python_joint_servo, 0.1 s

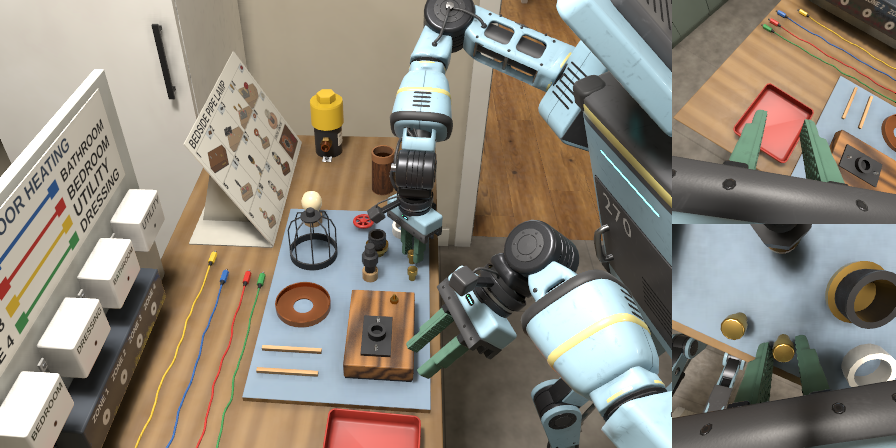R joints -45 139 41 120 92 -54 -138, 406 -237 40, -1 -1 -100, 46 -89 0, 24. L joints 108 45 -79 129 -130 95 84, 506 178 240, 71 6 -71, 8 -100 0, 35. Torso joints 461. Base. Camera 680 700 927, -10 -76 -64, -99 16 -4
right.servo_j([-0.792, 2.422, 0.712, 2.086, 1.610, -0.940, -2.410])
right.gripper.move(0.024)
left.servo_j([1.892, 0.780, -1.381, 2.252, -2.263, 1.666, 1.463])
left.gripper.move(0.035)
torso.move(0.461)
base.move(0.000, 0.000, 0.000)

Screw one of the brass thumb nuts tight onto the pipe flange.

right.gripper.move(0.009)
